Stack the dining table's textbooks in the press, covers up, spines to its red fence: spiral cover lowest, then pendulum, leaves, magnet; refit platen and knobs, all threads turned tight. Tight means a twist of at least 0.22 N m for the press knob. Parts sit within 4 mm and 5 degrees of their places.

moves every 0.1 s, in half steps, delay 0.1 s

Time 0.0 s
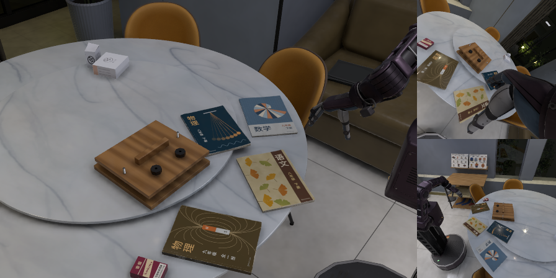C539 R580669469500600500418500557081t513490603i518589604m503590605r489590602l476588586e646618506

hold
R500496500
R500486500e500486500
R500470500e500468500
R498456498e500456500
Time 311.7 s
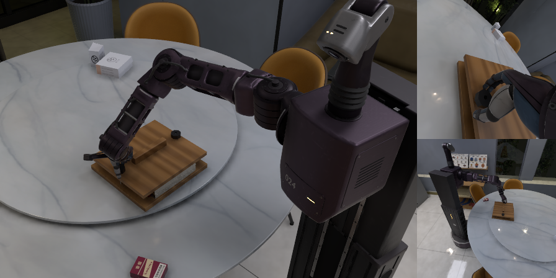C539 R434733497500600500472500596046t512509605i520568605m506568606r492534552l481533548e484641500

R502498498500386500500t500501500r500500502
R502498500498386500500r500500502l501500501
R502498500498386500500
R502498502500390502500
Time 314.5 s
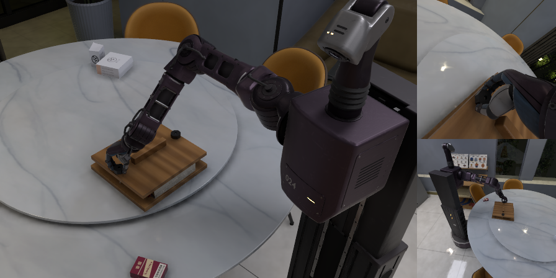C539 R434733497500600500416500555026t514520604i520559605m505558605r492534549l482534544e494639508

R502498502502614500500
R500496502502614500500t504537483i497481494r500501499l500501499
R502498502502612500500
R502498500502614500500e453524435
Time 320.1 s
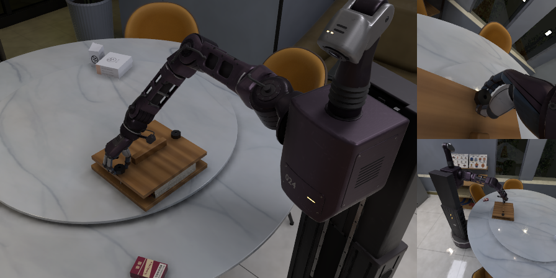C539 R434733498500600500412501453026t512520604i520559605m505559605r492534553l482533549e496638509

R500496498500538502500t506538482i497478493m499480492r500500498l501501498
R500498498500566500500t506537482r500500498
R500498498500590500500r500500498l500500498
R500498498500604500500r500500498l500500498
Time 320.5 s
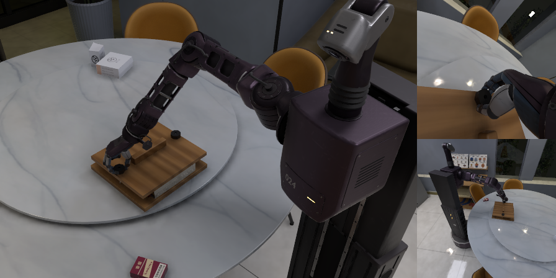C539 R434733497500600500401500485026t511521604i520559605m504558605r492534551l483533547e498637510

R500498498500610500500
R500498500502612500500t506535484i498480493m501483493r500500498l500500498
R500498500502614500500t506534485i498481494m501484493r500501498l500501498
R500498500502616500500t506532487i497482495m500485494
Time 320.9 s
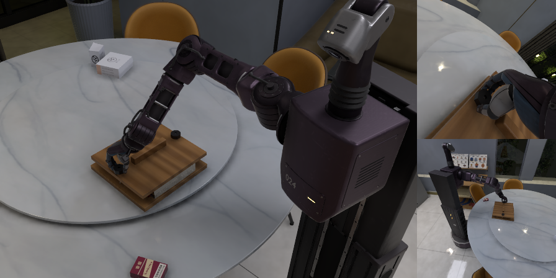C539 R434733497500600500419500559026t511520604i521558605m506558605r492534549l482533544e494639508

R500498500502616500500t507531488i497484495m499486494
R500498500502616500500t508529489i497486495r500501499l500501499e442520440
R500498502502614500500t508528490i498486496m499488495
R500498502502614500500t508527491i497487496
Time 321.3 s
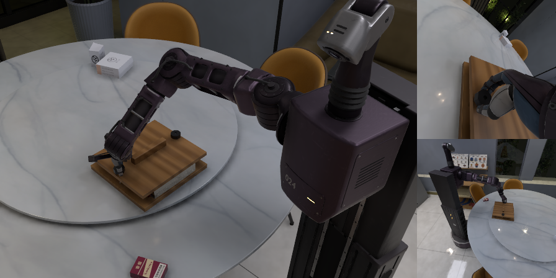C539 R434733497500600500488500599026t510519604i521558605m506558605r492535548l482535543e484644498

R502500502500612500500t509528490r499501499e457526435
R502500502500592500500t509529490i497487496e463518438
R500498502500566500500t508531488i498486495m499487495e470512448
R500498502502536500500t508532487i498485495
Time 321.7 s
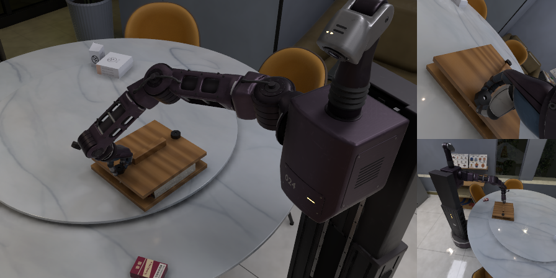C539 R434733497500600500556500583026t511519604i520558605m505557605r491536547l482535542e475648486

R500498502502514502500
Rt509533486i497484494m500486494
hold
Rt509534486i497483494
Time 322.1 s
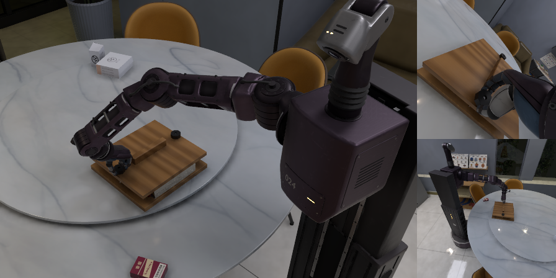C539 R434733497500600500565500576026t511519604i520558605m505558605r491536547l482535542e473649482

Rt506521494i499490498m500491497
Rt501504500i500498500m500498500
R500498502500492500500t500498500i500502500m500502500
R500498502500474500500t500497500i500504500m500504500
R500498502500450500500t501493500i500508500m500508500r500499501l500500501
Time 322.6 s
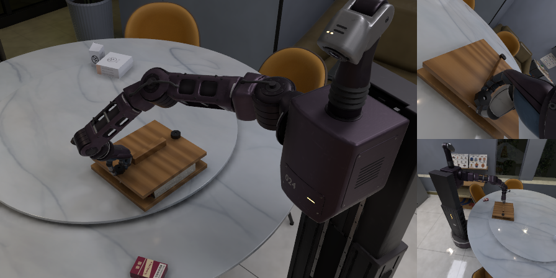C539 R434733497500600500563499577029t510517605i520559605m505559605r491536547l482535542e473648482

R502498502500420500500t502491500i500508500m500510500l501498502
R502500498500398500500t502495500i500505500m500506500r500498505l500499503
R504500496498388500500t501499500m500502500r500499504l500499505
R504500498498386500500l500499504
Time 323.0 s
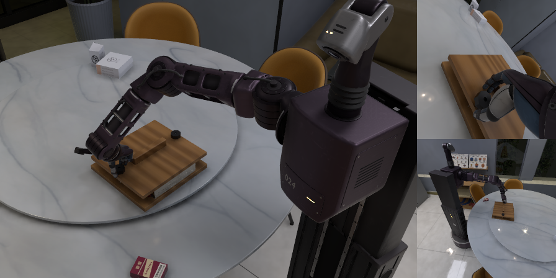C539 R434733498500600501517499599046t512509605i520567605m505568605r491535549l482534544e477644491

R502498498500386500500t500501500r500500502l500500503
R502498498500386500500t500501500
R502500500498386500500r500500502l501500501
R502498500498384500500l501500501
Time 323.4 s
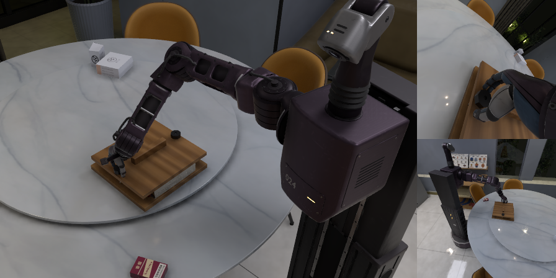C539 R434733497501600501439500580045t512510605i520568605m505568605r491534552l481533549e488640503

R502498500500386502500r500500502
R502498500500396502500l500500501
R502498502500420500500
R500498502498448500500r500500501
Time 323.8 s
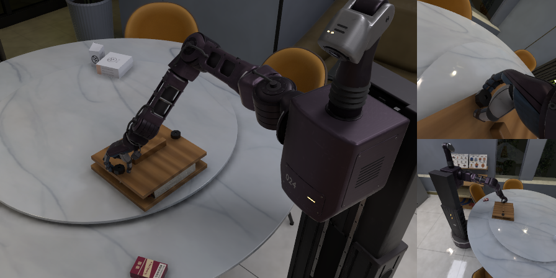C539 R434733497500600501401500512045t512511605i520568605m505568605r491534555l482533550e498638510

R498498500498478500500
R500498500500494500500
hold
hold
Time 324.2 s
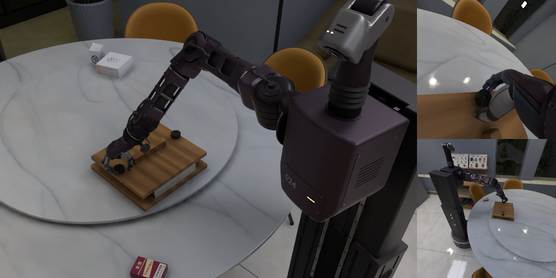C539 R434733497500600500401500488045t512511605i520568605m505568605r491534555l482533550e498638511

Rt500504500i500496500m500496500
Rt500512500i500488500m500488500
Rt500512500i500488500m500488500
Rt500503499i499498499m500498499
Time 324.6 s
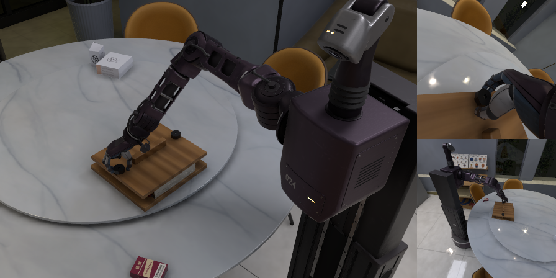C539 R434733497500600500401500489031t512517605i520561606m505561606r491534555l482533550e499638511

R502500498500502500500t502513496i498494498m500495497r500500499l501500499
R502498498500504500500t503529489i498487495m500488494r500500497l501500498
R500498498500516500500t505536484i498481494m500483493
R500498498500532500500i498481494l500500498
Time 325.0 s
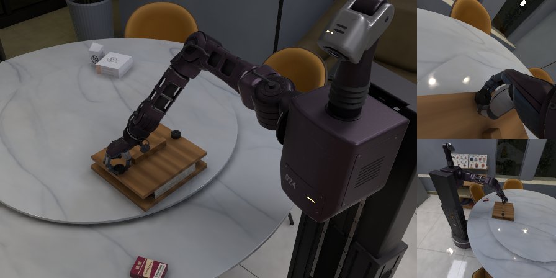C539 R434733497500600500400500491027t512521604i520560605m505559604r491534554l482533549e498638511

R500496498500556500500t506537483i497479494m499481493r500500498l500500498
R500498498500578500500r500500498
R500498498502590500500t509536482r500500498l501500498
R500498500502590500500t510537482m499482492r500500498
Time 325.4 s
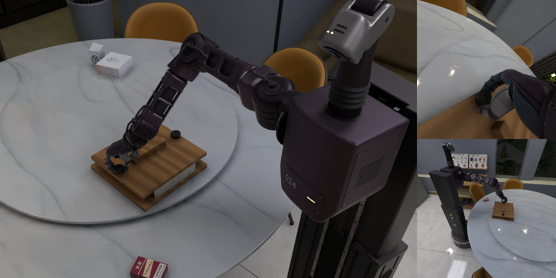C539 R434733497500600500406500534025t508521604i520558605m506559605r492534551l482533547e497638510

R502498500502572500500
R502498500500550500500t511536484i497482494r500501498l500500498
R502498500500526500500t511535485m499483493
Rt511534485i498483494m499484493r500501498
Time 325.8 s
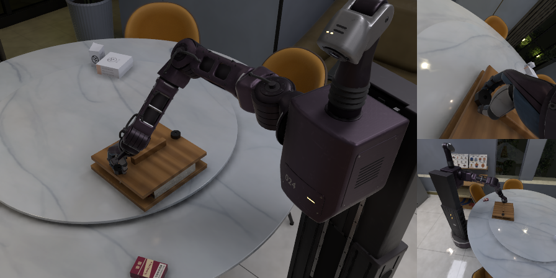C539 R434733497500600500431500572026t509520604i520559605m506558605r492534549l482533545e491640505

Rt510533486m499485494l500501499
Rt510532487i498484495r500501499
hold
Rt505517496i498492498m499492498
Rt499500500i499500500m500499500r500499500l500499500
R500498500500490500500t500498500i500502500m500502500
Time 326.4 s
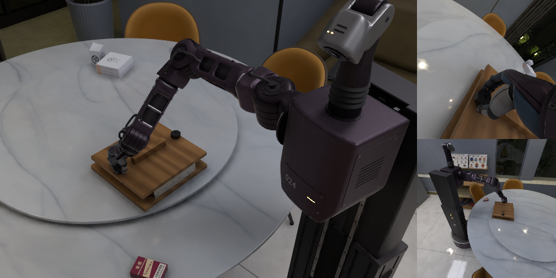C539 R434733497500600500432500573027t511519604i521559605m506558605r492535547l482534543e491640505

R500498500500474500500t500497500i500504500m500504500
R502500498500448500500t501490500i500510500m500511500r500500502l500500501
R502500498500418500500t502491500i499507500m500508500r500500503l500500503
R502498498500396500500t502495500m500504500
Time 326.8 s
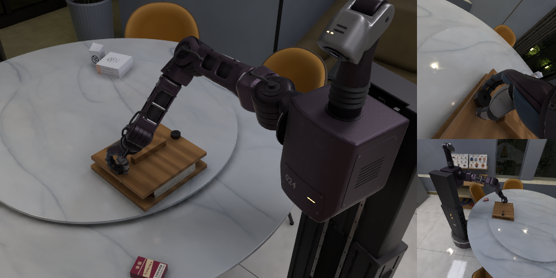C539 R434733497500600500415500553042t511512605i521566605m506566605r492534549l482534544e493639507

R502498498500390500500t501500500r500499505l501499504
R502498498500390500500t501502500
R502498498500388500500r500500504l501500503
R502498498500386500500
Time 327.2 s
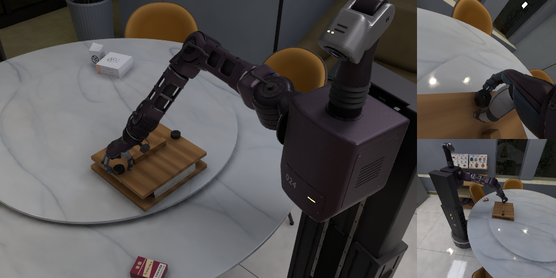C539 R434733497500600501402500478045t512510605i520568605m506568605r492533554l482533548e498637510

R502498498500390498500
R502498498498404498500l500500501
R502498498498428498500
R502498496500458500500
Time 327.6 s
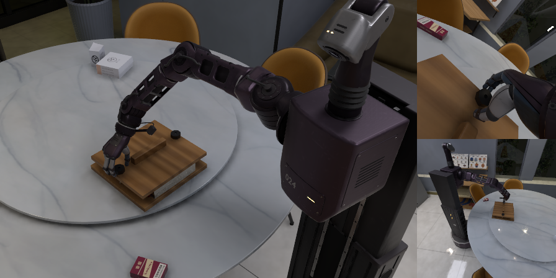C539 R434733498500600500442500418045t513510605i520568605m506568605r492534555l482533550e492642506

R502498498500482500500
hold
hold
hold
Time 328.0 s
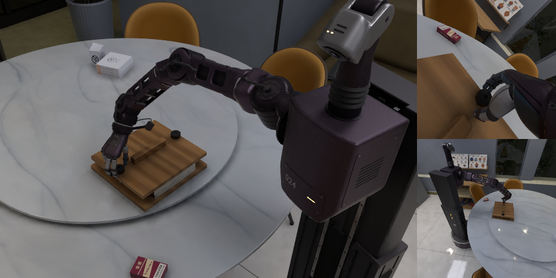C539 R434733498500600500454500411045t513510605i520568605m506568605r492534555l482533550e488645503

R500498496t500512500i500488500m500488500
R498498496
Rt500511500i500487500m500487500
Rt500504500i499498500m499498499
R502500500502502500500t501516495i498492497m499492496r500500499l500500499
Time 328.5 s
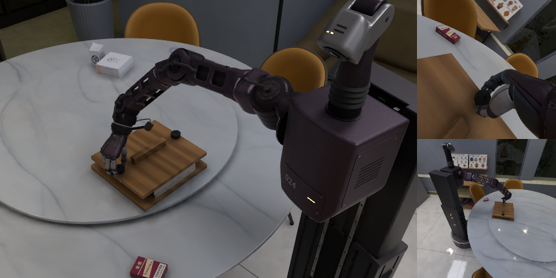C539 R433733497500600500453500412029t513518605i521559606m506559607r492534555l482533550e488645502

R502500500502504500500t503531488i497485495m499486493r500500497l500500498
R502498500500516500500t504539481i497478492m499480491
R502498498500530500500t504537482l501500498
R502498498500554502500t505538482i497477492m500479491r500500498l501500498
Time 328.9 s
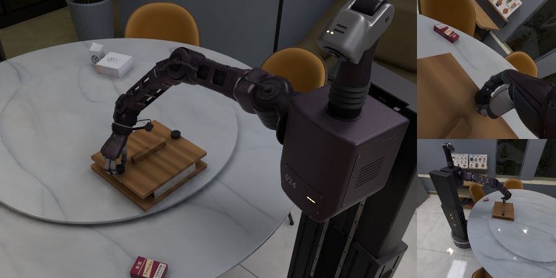C539 R433733497500600500449501414026t512521604i520559605m505559605r492534553l482533548e489644503

R500498498500572502500t507537482r500500498
R500498500500566500500t510537482r500500498l500500498
R502496502500546500500t514538482r500500498l500500498
R502496504502526500500t518537482m496478490r500500498
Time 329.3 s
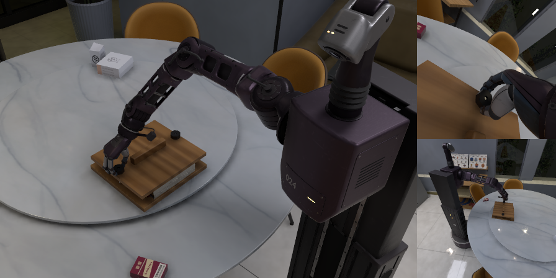C539 R433733497500600500419500442024t503522603i522556605m508559605r492534551l483533546e494639508

hold
Rt522538481r499501498l500501498
hold
Rt524538481
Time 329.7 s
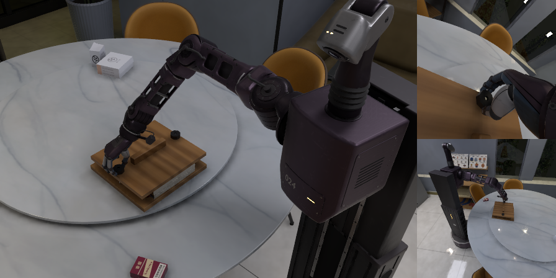C539 R434733496500600500413500451023t501522603i522555605m505559605r492534548l482534544e496638509

Rt514521494i497490497m499488496
R500498504t499500500i500499500m500499500r501499501l500499501
Rt500498500i500502500m500502500
Rt500496500i500504500m500504500
Rt504489500i499509499m500510499r500500501l500500501
Rt507487501i499514499m500513499r500500502l500500501
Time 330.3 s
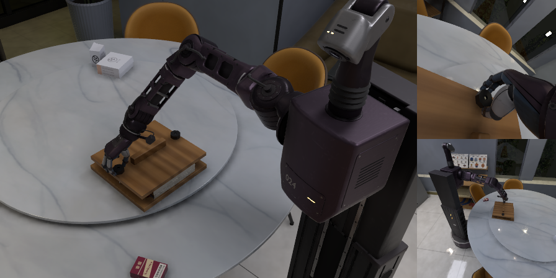C539 R434733497500600500413500451028t501520603i523559605m505562606r492534549l482533544e496638509

Rt509491501i499513499m500507499r499501504l500500503
Rt507496501i497505500m499500500r499500504l500500503
Rt505500501i498499501m500497501r500499503
Rr500500502
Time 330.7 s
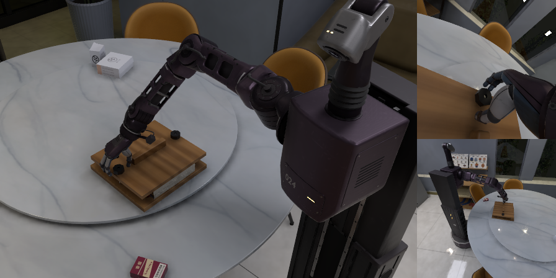C539 R434733497500600501412500452051t510508604i521572605m505571605r492534553l482533547e496638509

Rm500499500r500500502l500500501
Rl500500501
Rl500500501
R500496498l501500501
R500488498
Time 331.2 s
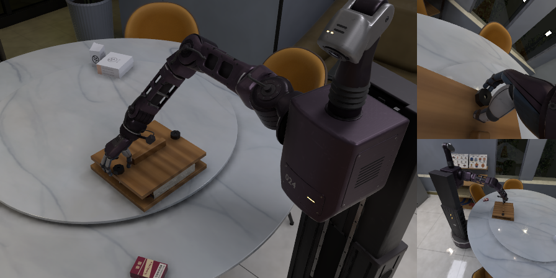C539 R434733497500600501412500452049t512509605i520570606m505570605r492533555l482533549e496638509

R500476498l501500501
R502460498l500500501
R502442498
R502428498
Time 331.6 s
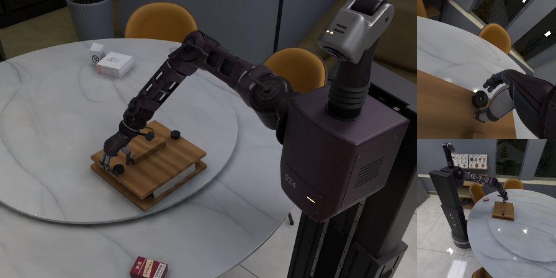C539 R433727497500600501412500452049t512509605i520570606m505570605r492533555l482533550e499634512

R502422498
R500430498
R500450496
R500470496
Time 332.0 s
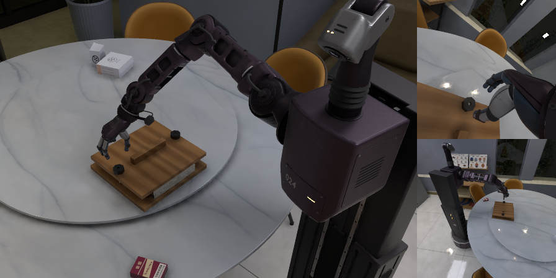C539 R434714497500600501412500452049t512509605i520570606m505570605r492533555l482533550e503626513

hold
hold
hold
hold
